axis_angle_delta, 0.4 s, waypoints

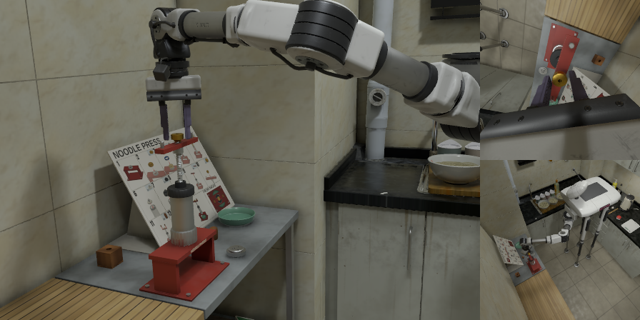R 813 125 334, 0 0 -100, 86 51 0, 34. Base. Camera 276 956 501, 41 -88 -23, -91 -42 -4

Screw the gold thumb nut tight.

rotation: 0.00 0.00 1.00 11.5
